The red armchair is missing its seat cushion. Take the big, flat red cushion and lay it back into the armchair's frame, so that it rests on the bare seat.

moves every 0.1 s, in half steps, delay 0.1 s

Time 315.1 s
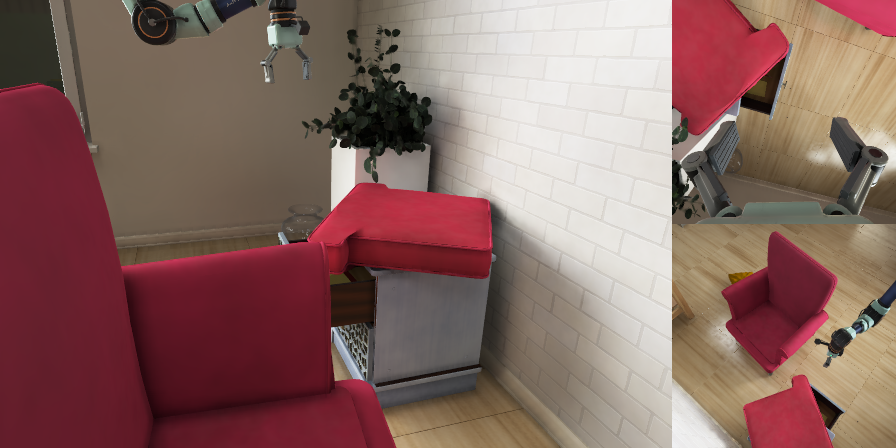C519 R472520571508600498419506442096e395487563

hold
R505500503502506499500
R512502505508516500500
R522504510513530500500
R529506512518542499500
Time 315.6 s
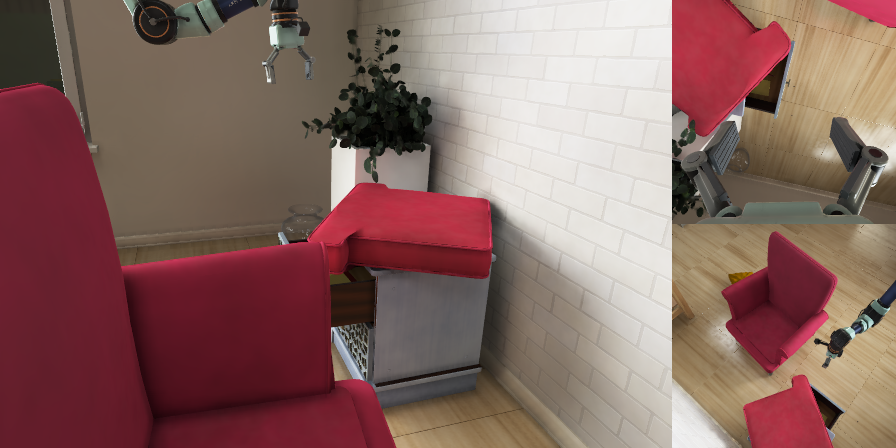C519 R474520572508600502413508451096e397486563

R536504516523552500500
R538502516526558503500
R541500517528562504500
R542500517529564506500
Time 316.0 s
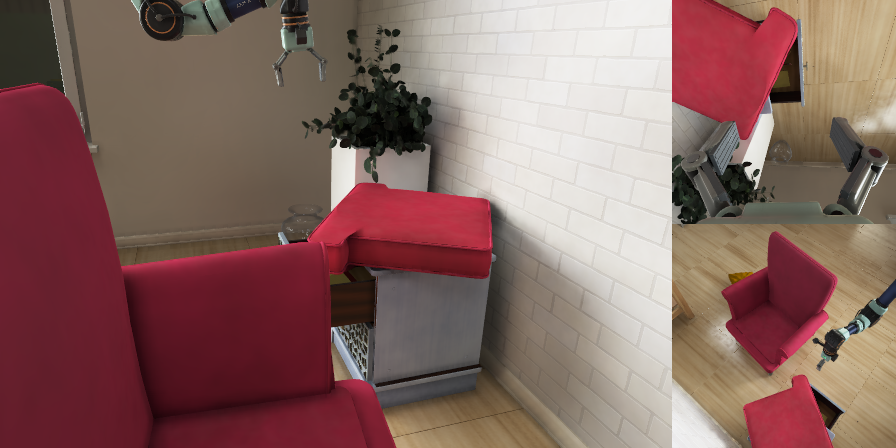C519 R482521576510598516401512491096e402484561

R540498515529564508500
R540494515530562510500
R539492513531562512500
R539492511531560512500
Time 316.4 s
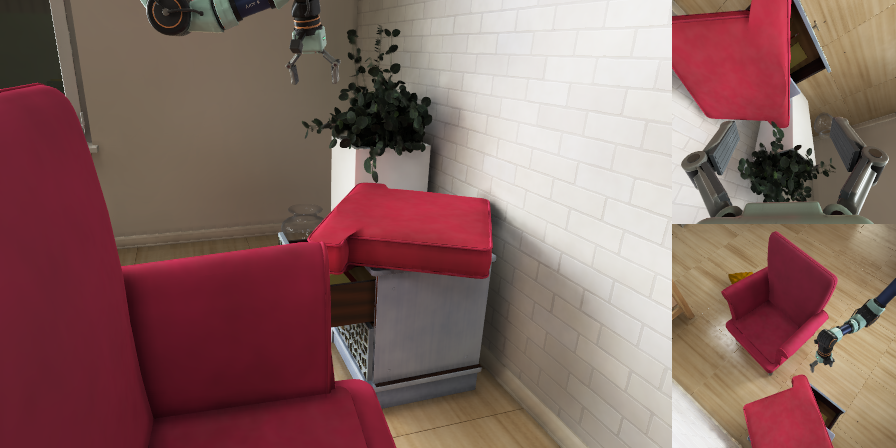C519 R490520579513594531407501537096e407481559

R538490510529560514500
R538488510530560518500
R538484508533558520500
R539484505533558521500
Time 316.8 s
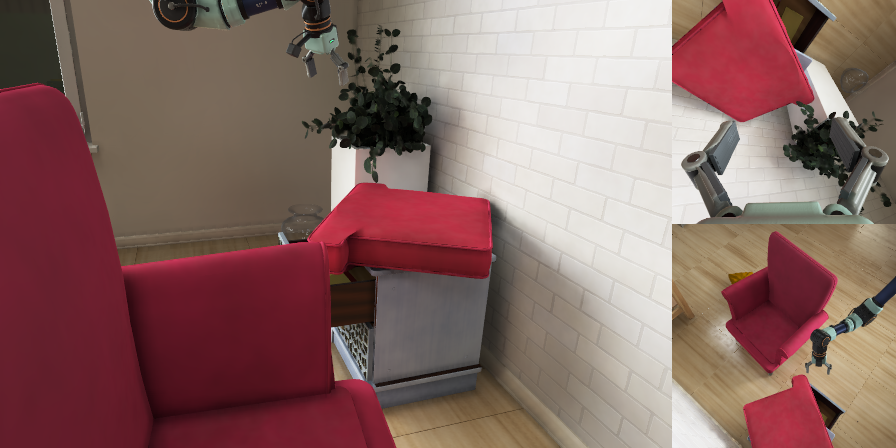C519 R498518581518588544431479570096e412478557

R537484504533558521500
R538480503532556524500
R535480500533554526500
R537478499535554527500
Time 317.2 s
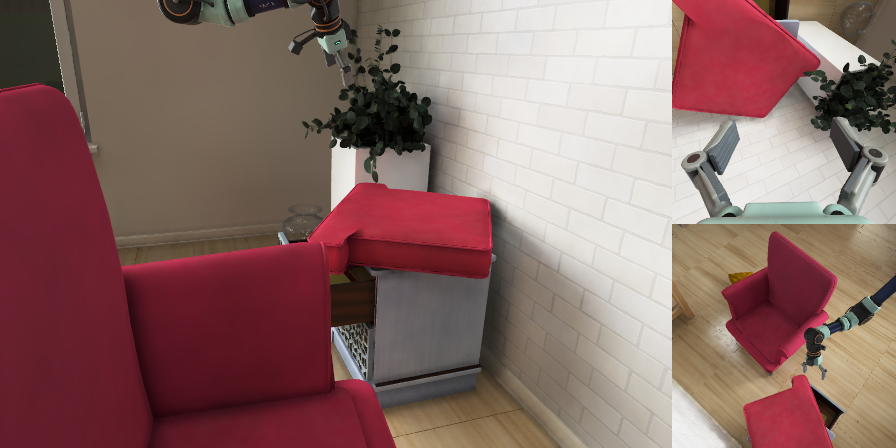C519 R506514581523580555468453582096e416474555

R534478496535554527500
R536476494536552529500
R533476492533546528500
R529478492528540523500
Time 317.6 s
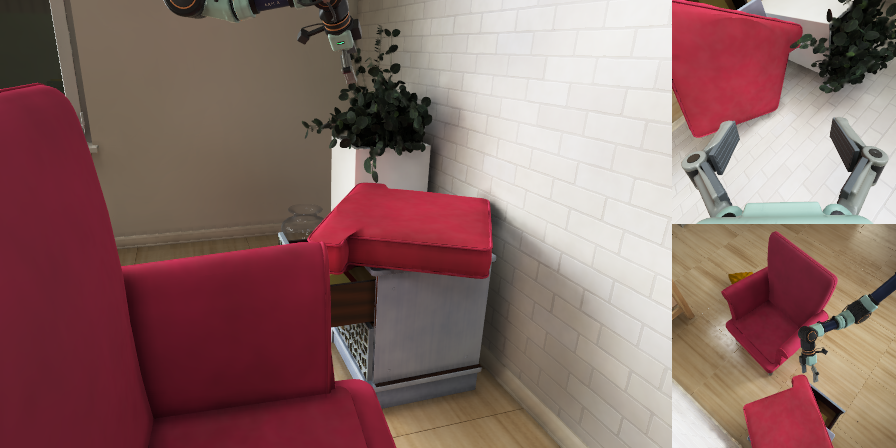C519 R513509580529571564509431572096e420471552

R521484494522532519500
R516488497517522514500
R510492497510512507500
hold
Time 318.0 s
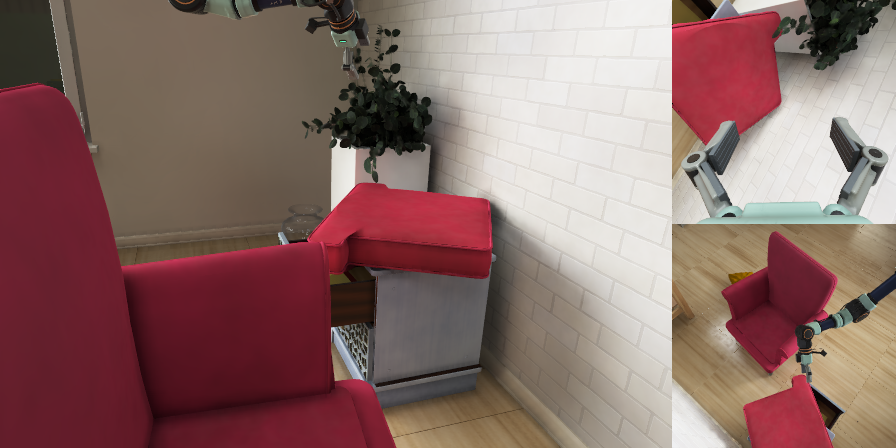C519 R516506580533566568528425559096e421470550

R499502498
R500502500500500500500
hold
B500495500
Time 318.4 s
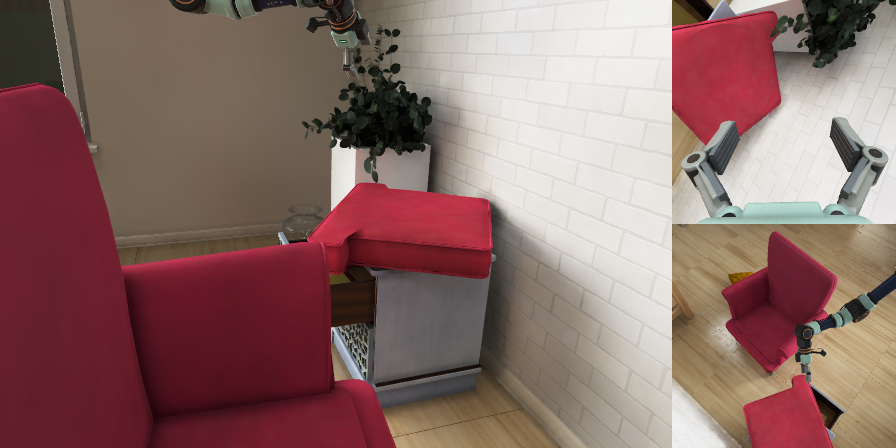C519 R516507579533566568529425559096e421470550

B499482500
B498467500
B498459500
B499463499
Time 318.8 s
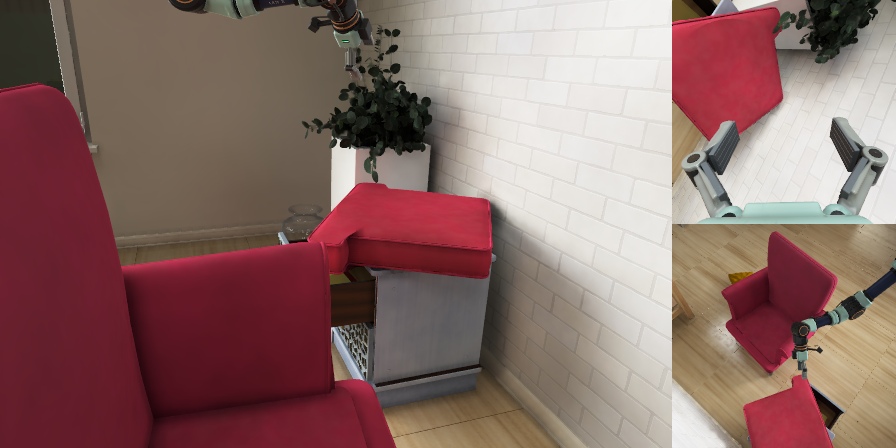C519 R519507569533566568529425559096e424470540

B499478500
hold
hold
hold
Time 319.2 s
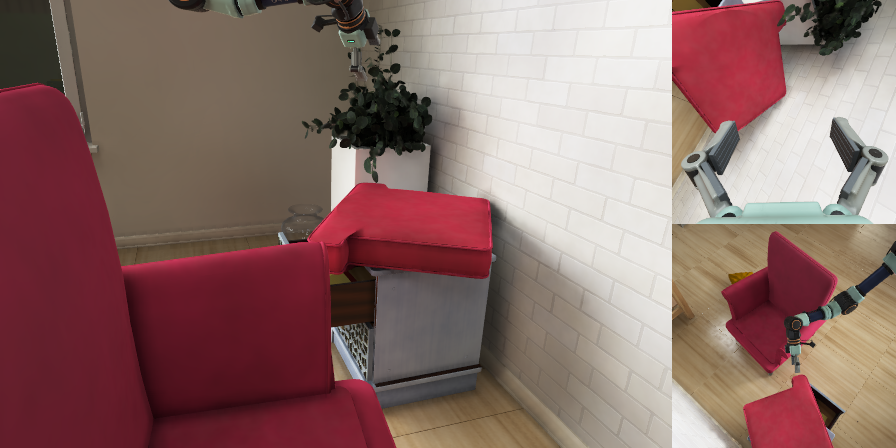C519 R520507564533566568529424559096e425470534

hold
hold
hold
R500502500
R500508500e500508500
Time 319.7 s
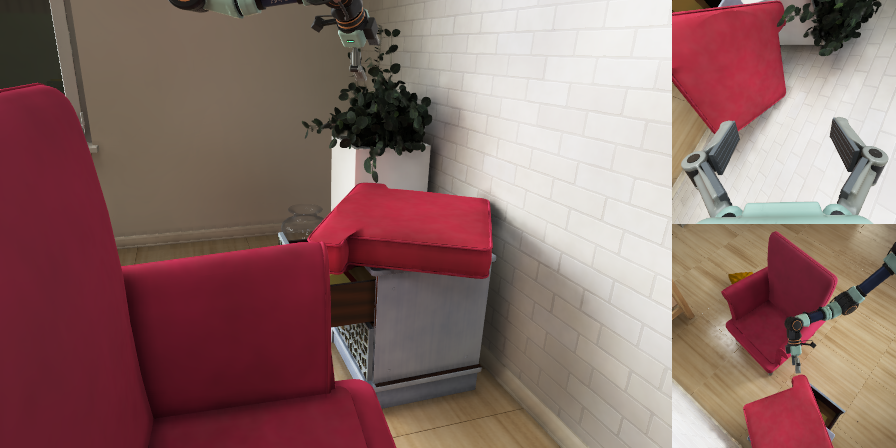C519 R520507564533566568529425559096e425470534

R500514500e500516500
R500522500e500524500
R500528500e500530500
R500536500e500536500
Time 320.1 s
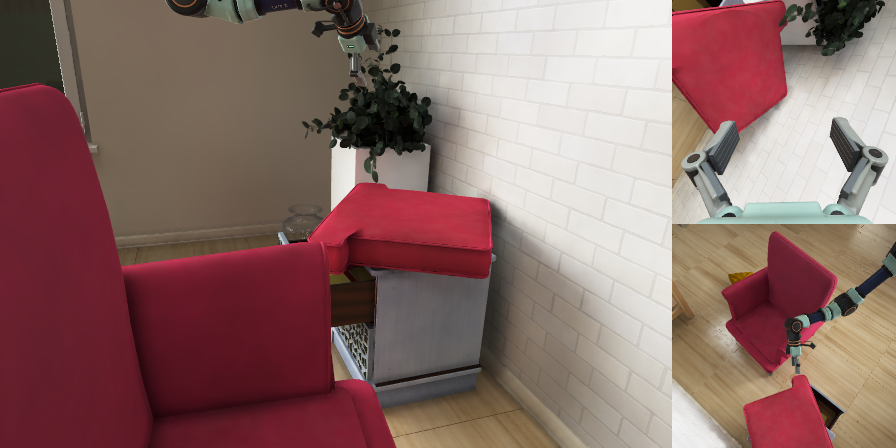C519 R520511564533566568529425559096e425474534

R500542500e500542500
R500548500e500544500
R500556500e500546500
R500554500e500544500
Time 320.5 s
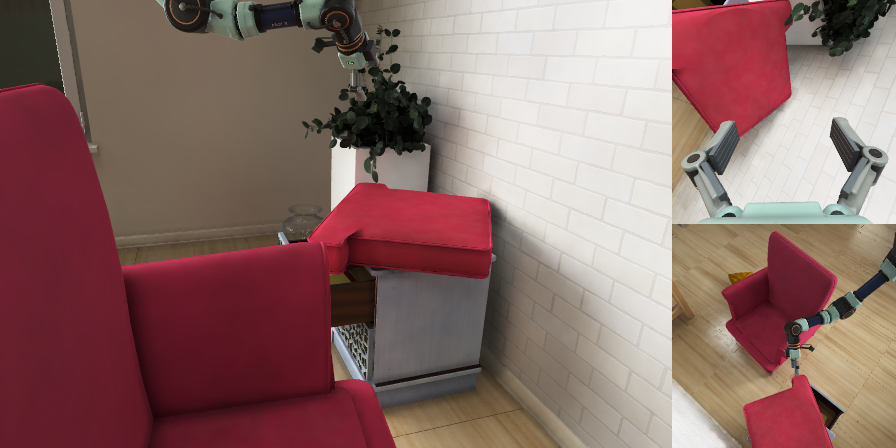C519 R520521564533566568529425559096e425483534

R500546500e500542500
R500542500e500544500
R500542500e500546500
R500546500e500546500
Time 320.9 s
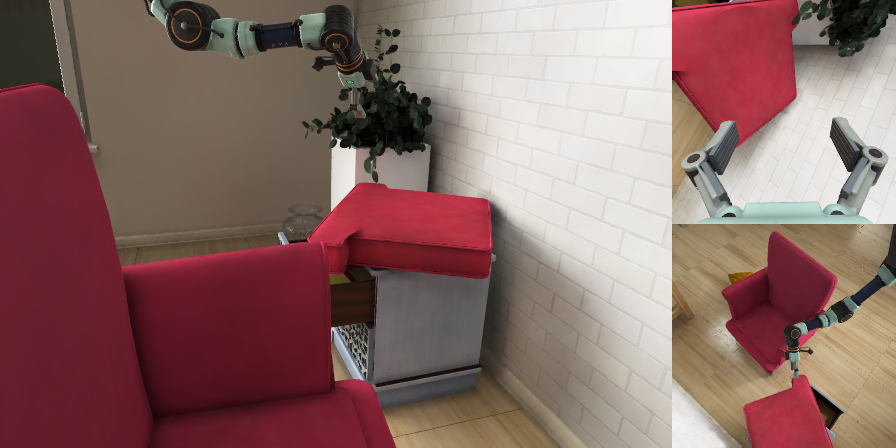C519 R520530564533566568529425559096e425492534

R500548500e500546500
R500544500e500546500
R500544500e500546500
R500544500e500544500
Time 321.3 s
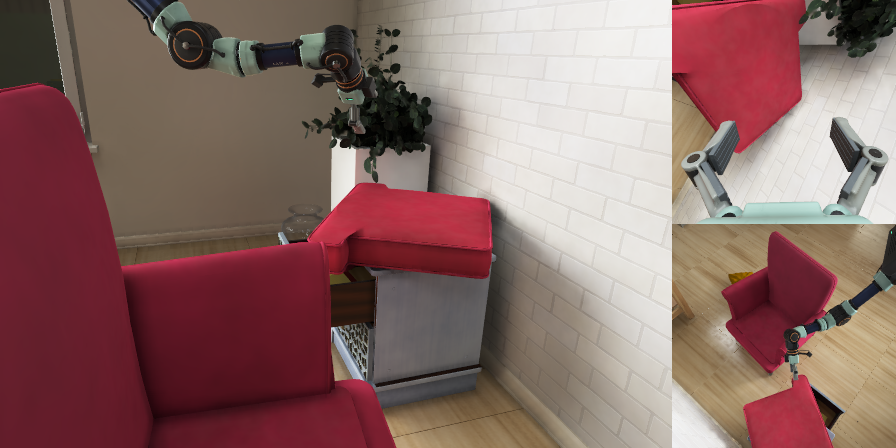C519 R520540564533566568529425559096e425501534

R500546500e500544500
R500542500e500544500
R500544500e500544500
R500544500e500544500
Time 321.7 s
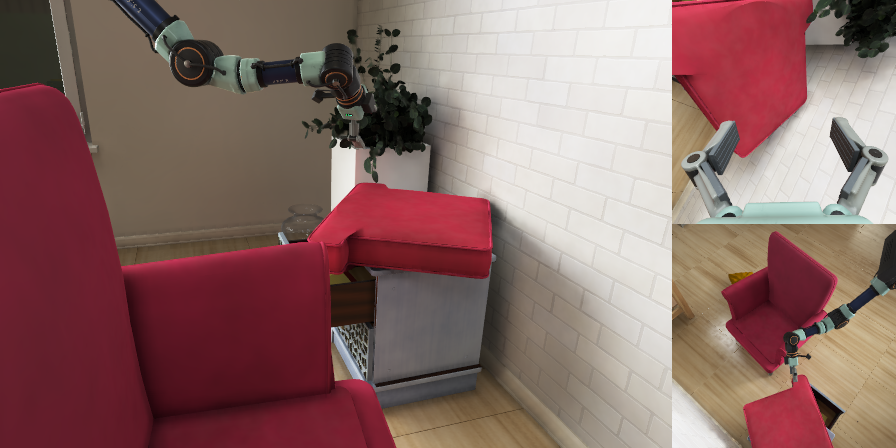C519 R520549564533566568529425559096e425510534

R500544500e500544500
R500540500e500544500
R500546500e500546500
R500544500e500546500
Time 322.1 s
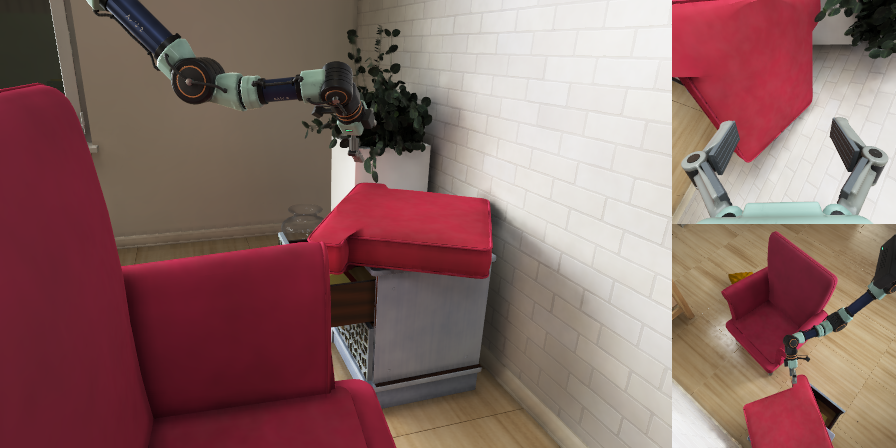C519 R520558564533566568529425559096e425520534

R500546500e500546500
R500546500e500546500
R500546500e500546500
R500546500e500546500
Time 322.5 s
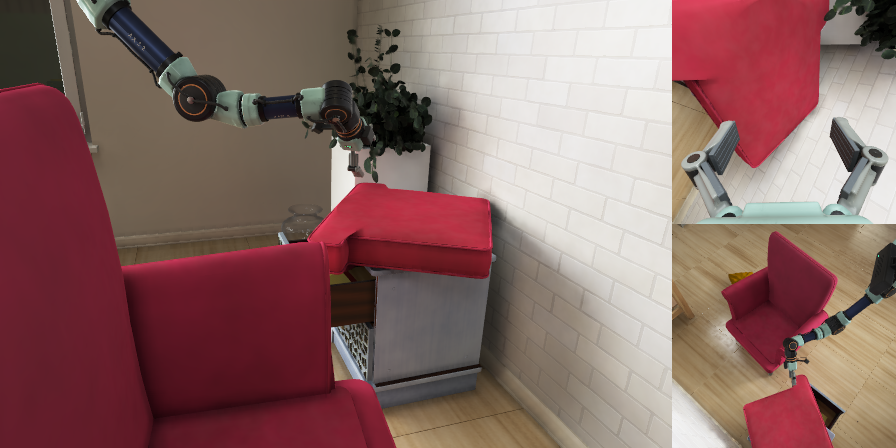C519 R520568564533566568529425559096e425529534

R500546500e500546500
R500546500e500546500
R500546500e500546500
R500546500e500546500
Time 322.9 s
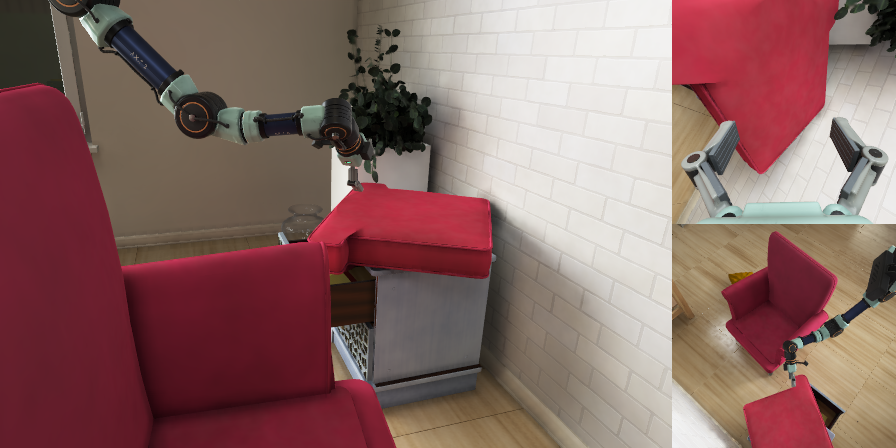C519 R520577564533566568529425559096e425538534

R500544500e500544500
R500544500e500544500
R500544500e500544500
R500542500e500544500
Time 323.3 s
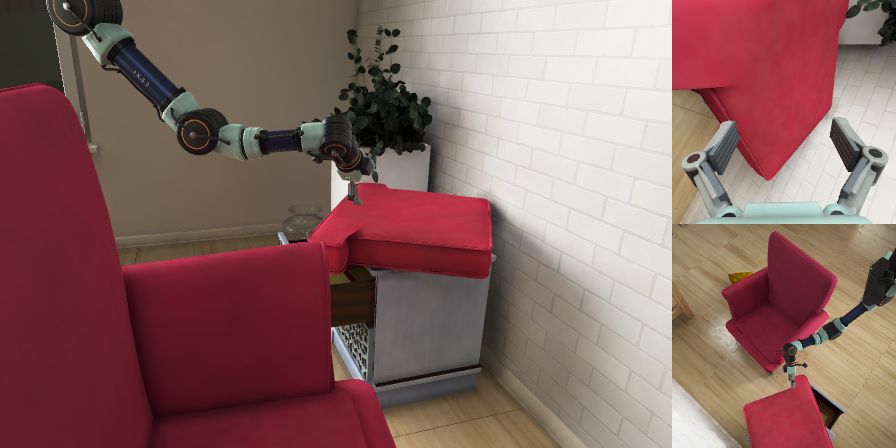C519 R520586564533566568529425559096e425547534

R500544500e500544500
R500542500e500544500
R500544500e500546500
R500540500e500546500
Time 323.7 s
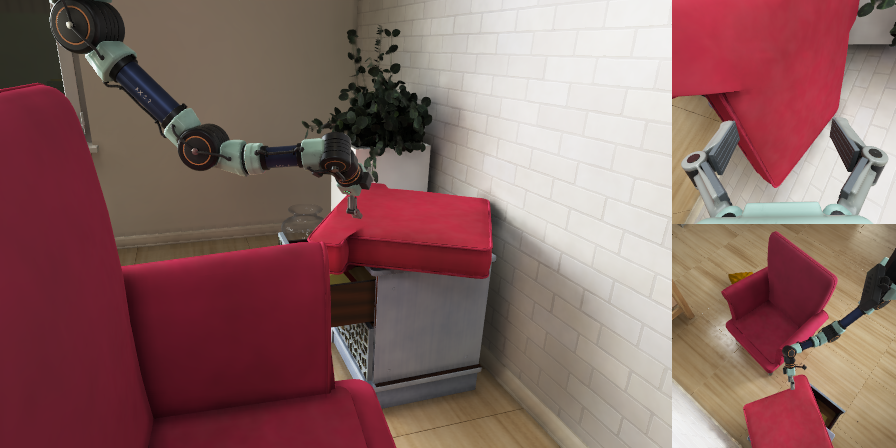C519 R520595564533566568529425559096e425557534

R500534500e500546500
R500528500e500536500
R500522500e500526500
R500512500e500512500
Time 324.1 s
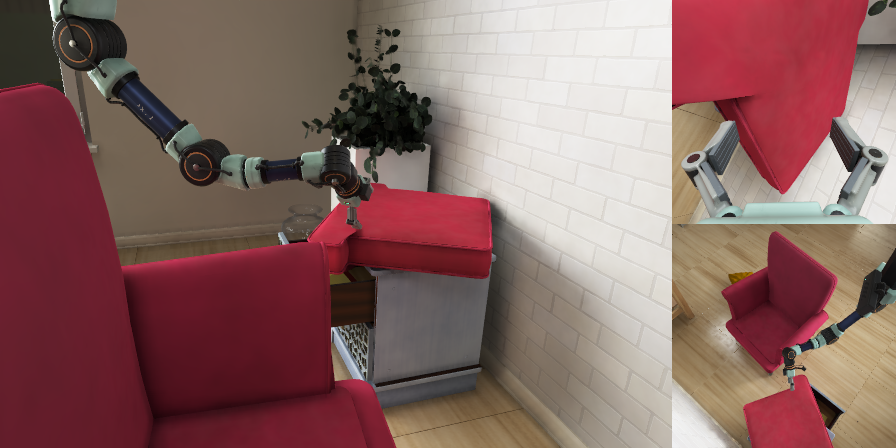C519 R520601564533566568529425559096e425564534

hold
hold
hold
R502520499
R502542499
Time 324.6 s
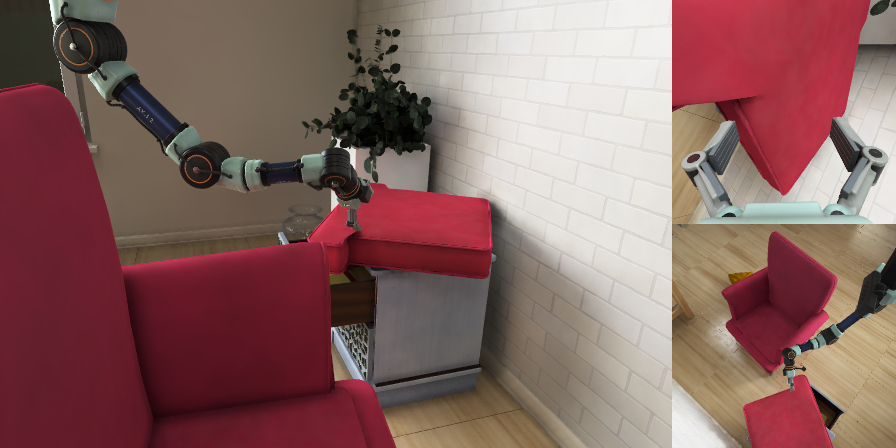C519 R520602564533566568529425559096e425565534

R504560501
R504570501
R497568505
R486556510498502501500
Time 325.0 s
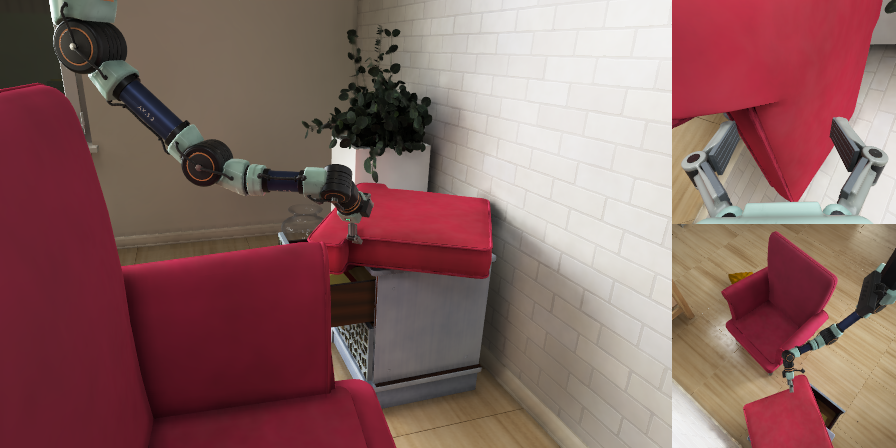C519 R521614564533565568529424559096e427563534

R470538519498506501500
R458520527500510500500
R449508532500512500500
R448504534500512500500
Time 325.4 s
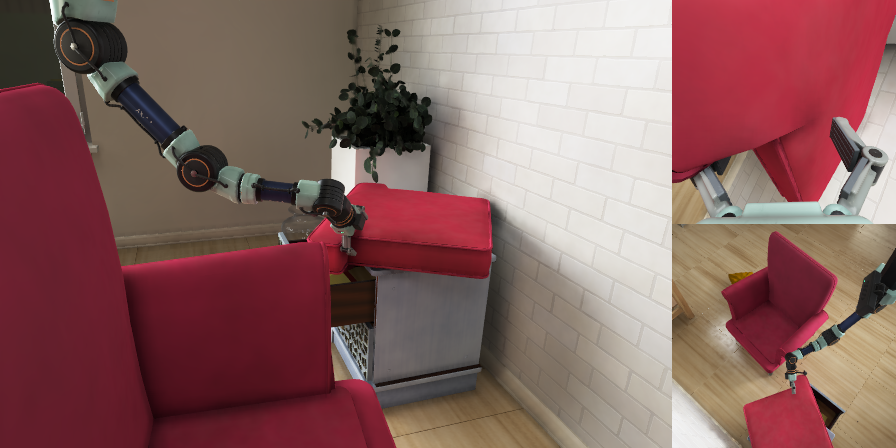C519 R515621568536566566531425558096e417572538

R445502541502516499500
R442502544502520499500
R441502547502520499500
R445502546502520501500
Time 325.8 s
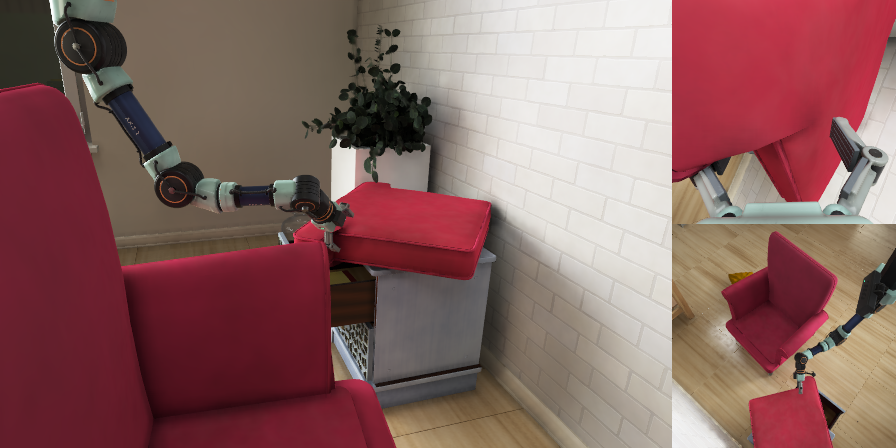C519 R504621575544566561538425554096e400582542

R448502542502518501500
R447502541502518499500
R449502538500518500500
R449502538501518502500
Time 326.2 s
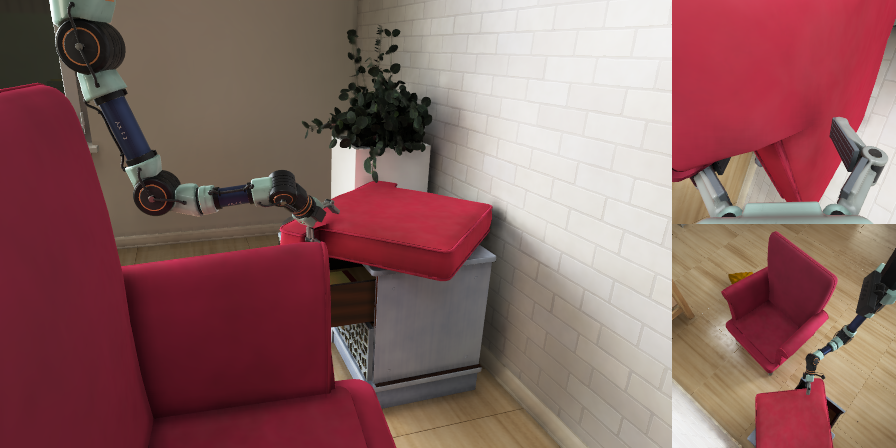C519 R494621583551566555544425549096e386587545

R458502533502514501500
R466500527502510499500
R479500514500506500500
hold
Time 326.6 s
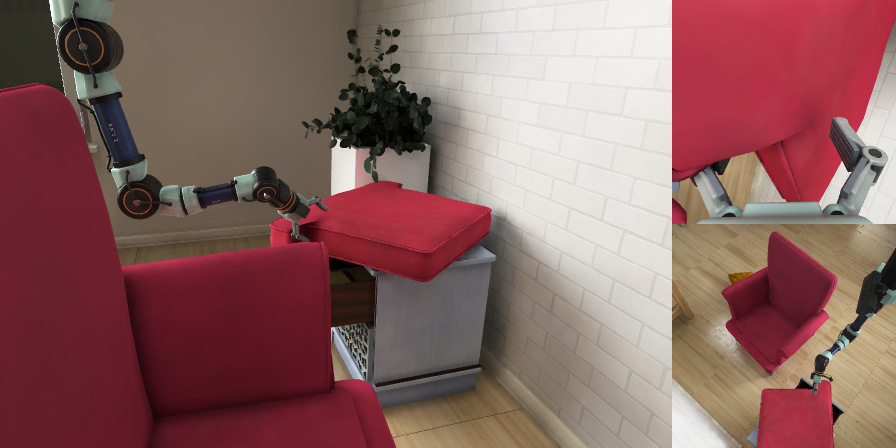C519 R487621589556566551548425545096e379588545

hold
R498502501
R499502498
R513502488
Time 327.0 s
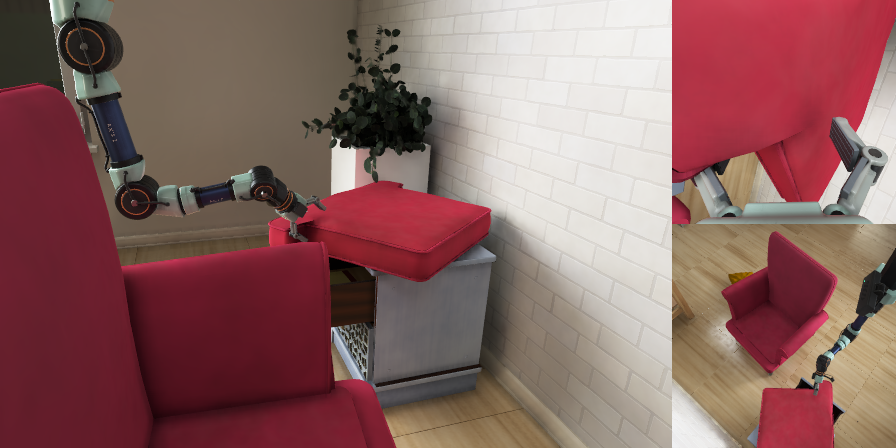C519 R486621589556566550548425544096e379588545

R530502474
R549502461
R564500450
R571500444
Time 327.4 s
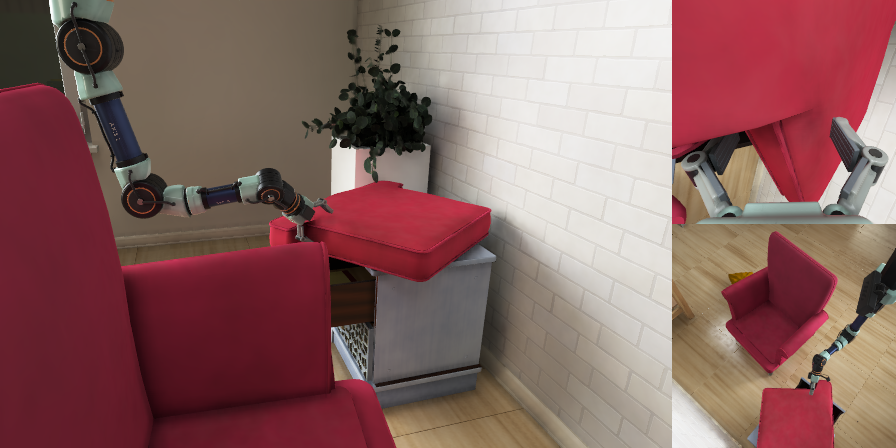C519 R495622582556566550549425544096e386587545

R569502444
R553514459499502502500
R535526477497502503500
R514536492
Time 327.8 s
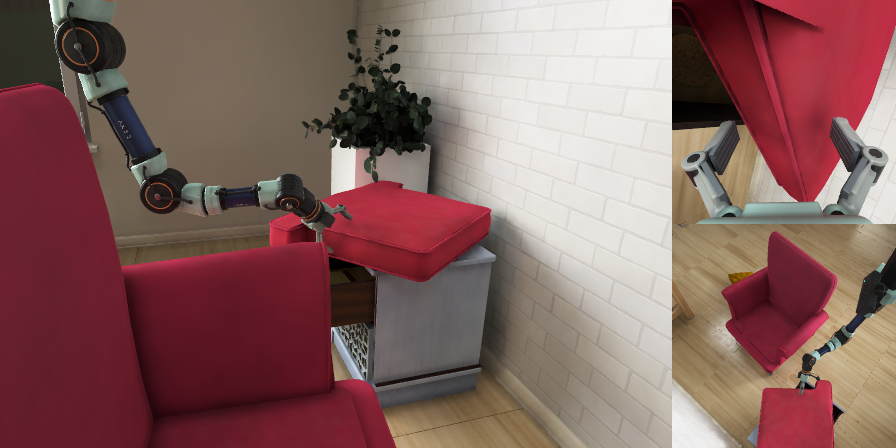C519 R507624574555567550550425544096e398583543

R503542497497500503500
R498542499
R498542499
R496534499
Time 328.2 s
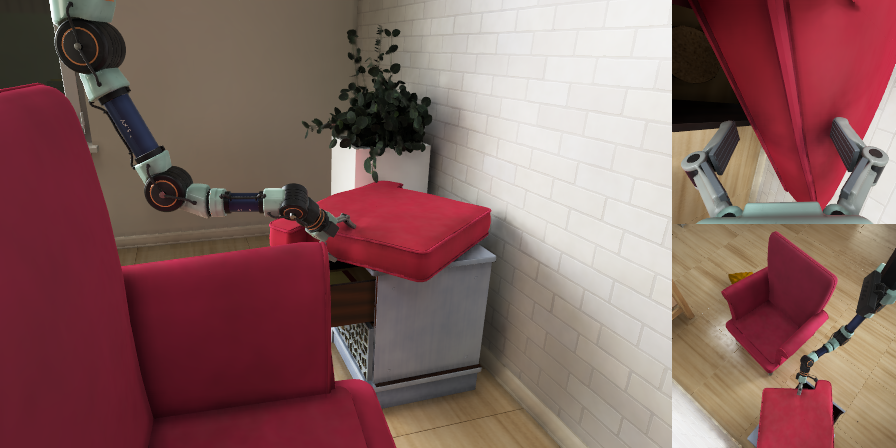C519 R508630573556566550549425544096e399582543

hold
R494522502
hold
hold
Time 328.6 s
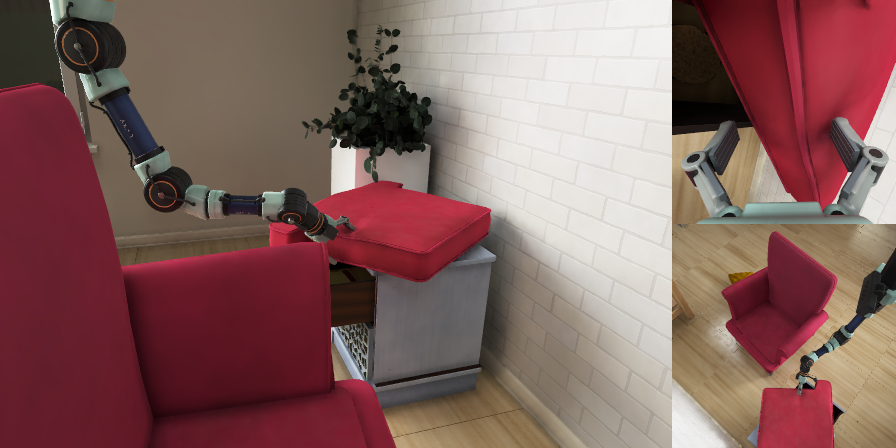C519 R507631573556565551548424544096e399582543

R497528503499500502500
R499536504503500497500
R497538503508500493500
R497534503510502491500
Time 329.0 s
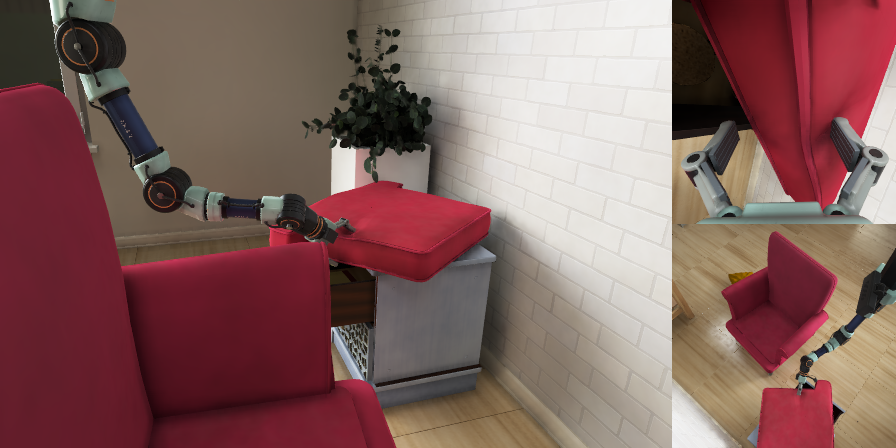C519 R508633574560559554543419540096e398583542

R497534503512502490500
R497532503512500490500
R499530502512500490500
R499528504511500488500
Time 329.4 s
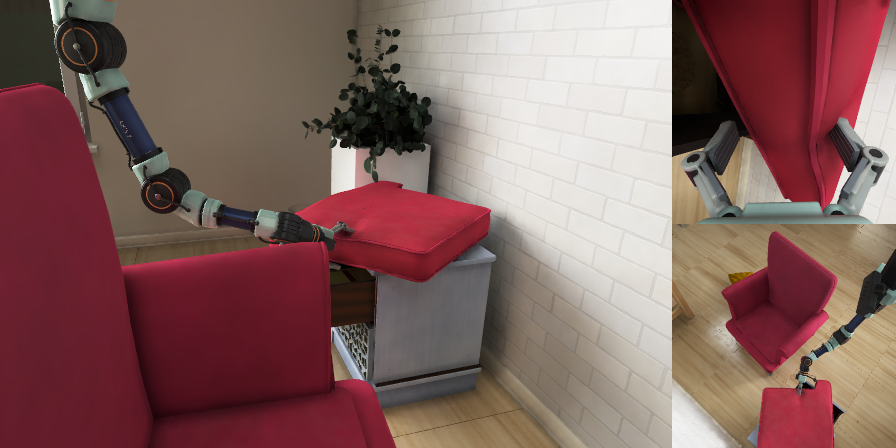C519 R509634574566544560533410530096e398583541

R500528506511502488500
R500526506512502490500
R503520510512500490500
R505516511510500491500
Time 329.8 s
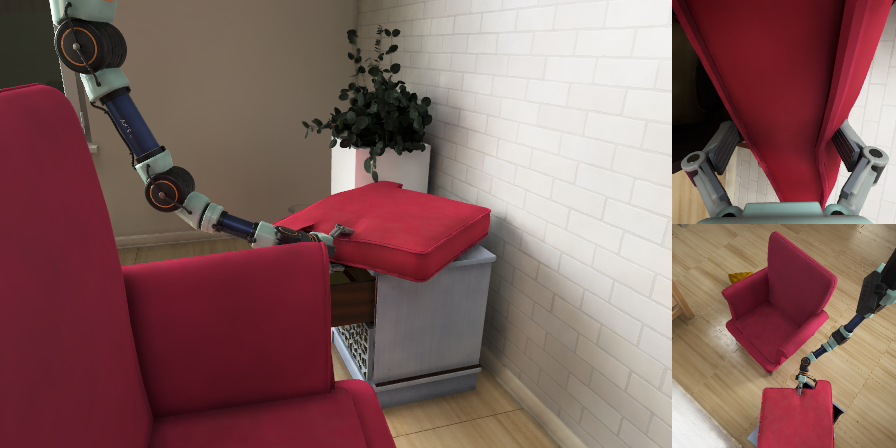C519 R510635576571529564521404519096e402581541

R508510514510500491500
R509506518510500491500
R511504517508500491500
R509504516507502494500
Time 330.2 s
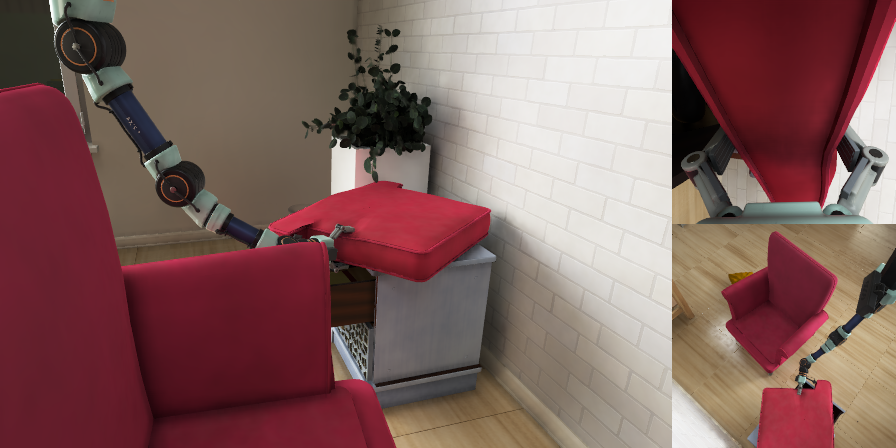C519 R512633578573515566511401511096e410577541

R506506513
R503510510499500502500
hold
hold
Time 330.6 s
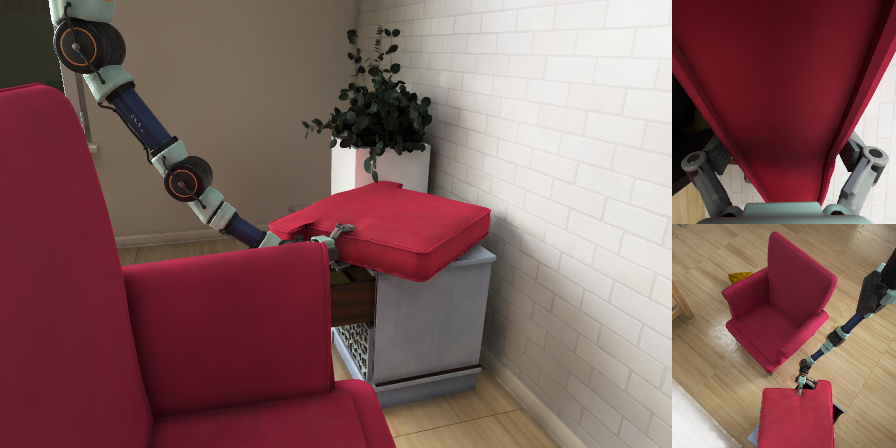C519 R513633578574511566508401508096e413575541

hold
R500506508497500505460
R502502508497500505460
R500500506495500506460
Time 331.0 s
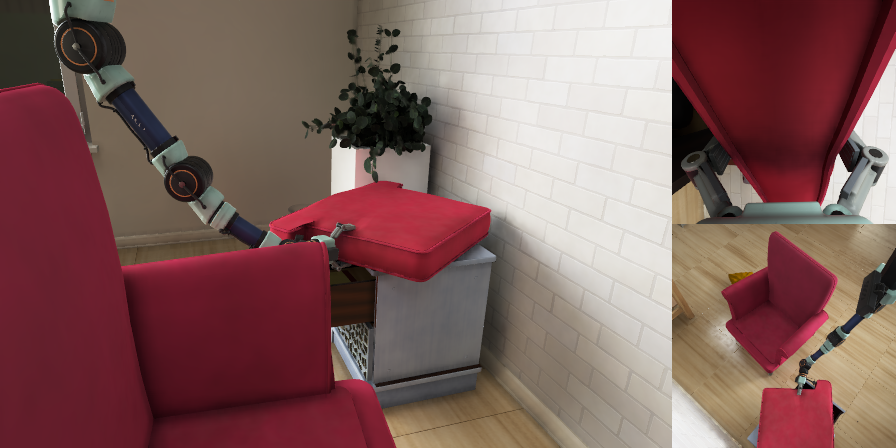C519 R513632579574512566509401508095e412576542

R500496506
R502496506497500503490
R505496509498500501490
R504496507498500501490
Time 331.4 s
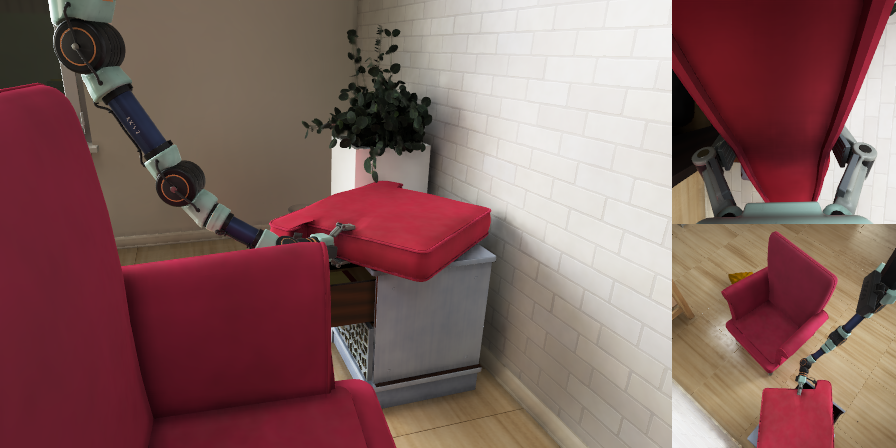C519 R513631578574513566509401509088e408578542

R499496504499500502490
R499496504499500502490
R499496502499500502490
R497486497500500500490
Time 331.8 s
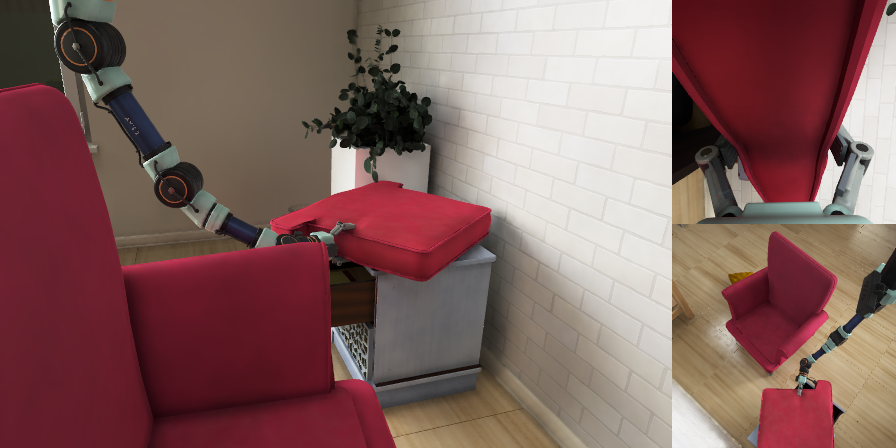C519 R512630578574514566510401509080e405579541

R496476495500498500490
R495468489501498502490
R494466485499500502490
R492466479499500502490
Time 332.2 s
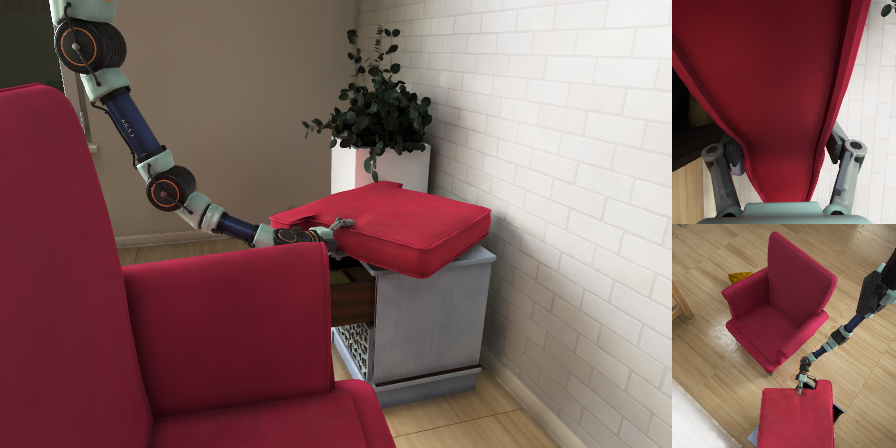C519 R511625576574515566511401510076e400582541

R488464474499500502490
R485454465495500506490
R486448458494500508490
R488438453493500510490
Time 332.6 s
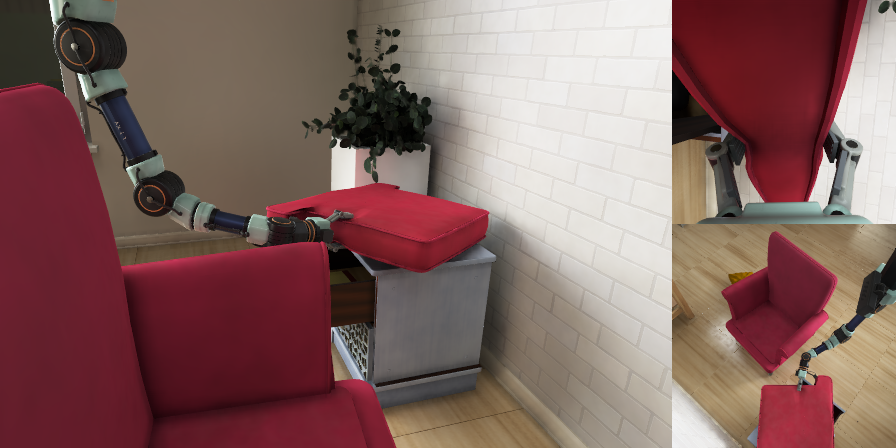C519 R508616570573522565516402514072e392585540

R494432450493500510490
R499428448491500511500
R505424446491500511500
R509420447491500511500
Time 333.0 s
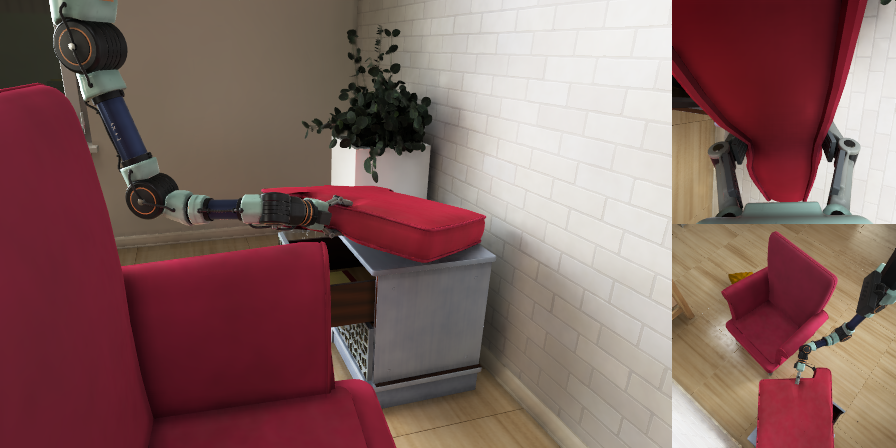C519 R507603560570533563525406522070e392585537

R510416449491500513500
R513414461491500513500
R517408472489502514500
R523404487489502514500
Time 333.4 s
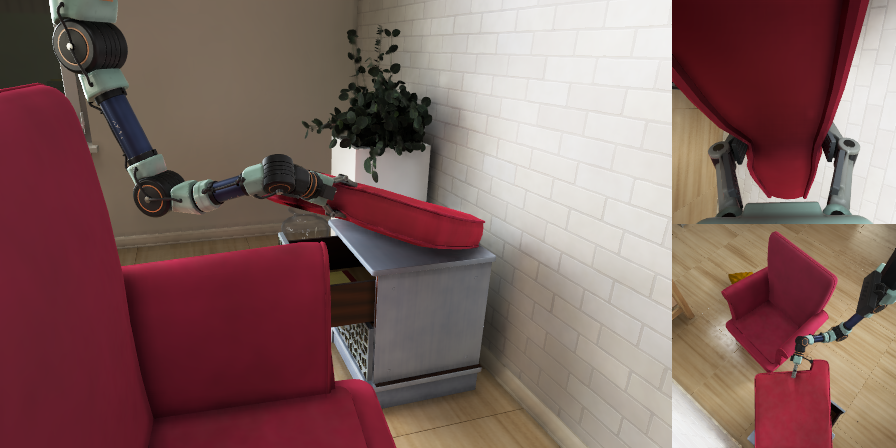C519 R509586551566545560534411530070e400581534

R525404499490502515490
R524408505489500514500
R521420506491500511490
R514438504495500510490
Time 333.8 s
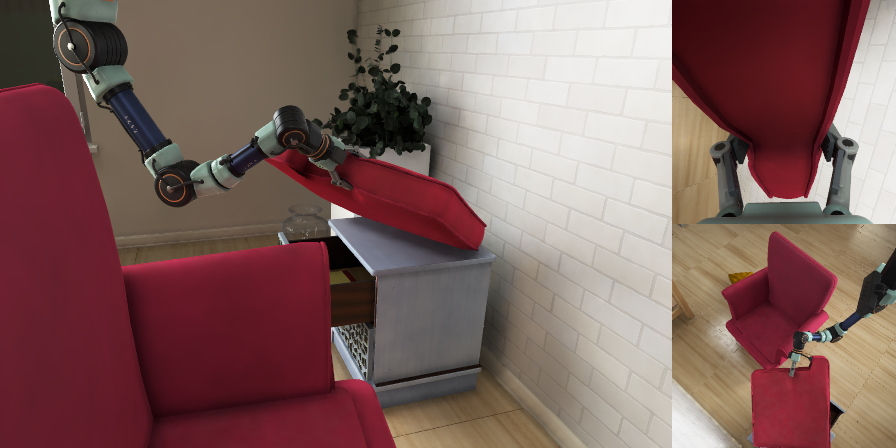C519 R514568552561557555543418538067e414574533

R509458503498500507490
R506476500499500502490
R504488499502502499490
hold
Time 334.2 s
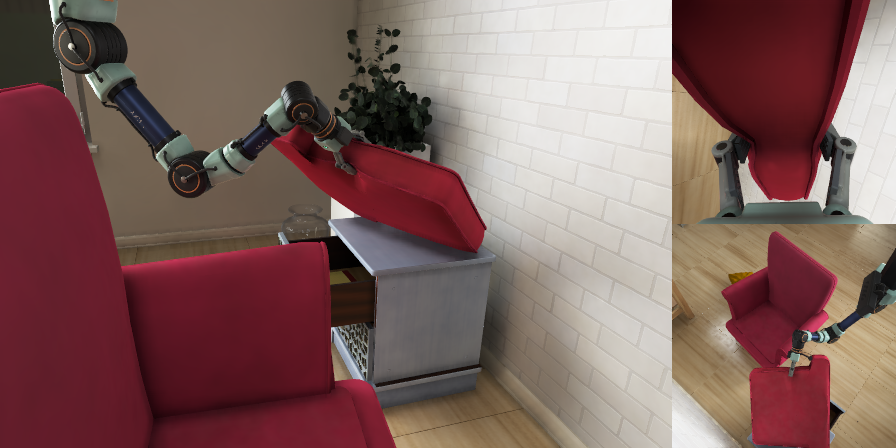C519 R515563552559561553546421540065e419570532

hold
R500496500503500497500
R502494499
R507482502501502502500
R514466504495502506500
